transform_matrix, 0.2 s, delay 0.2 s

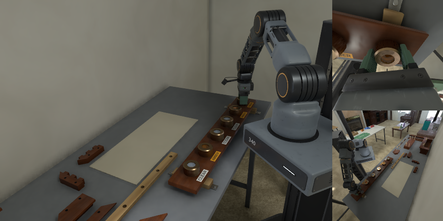R -103 -497 864, 0 0 -100, -49 -87 0, 57. Base. Camera 705 584 1474, -29 -85 -45, -93 36 -6
matrix: 0.871 -0.491 0.004 -0.103 -0.491 -0.871 -0.001 -0.497 0.004 -0.001 -1.000 0.864; gripper: 0.057
base: 0.000 0.000 0.000

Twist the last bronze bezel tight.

matrix: 0.811 -0.585 -0.001 -0.103 -0.585 -0.811 0.003 -0.497 -0.002 -0.002 -1.000 0.864; gripper: 0.051
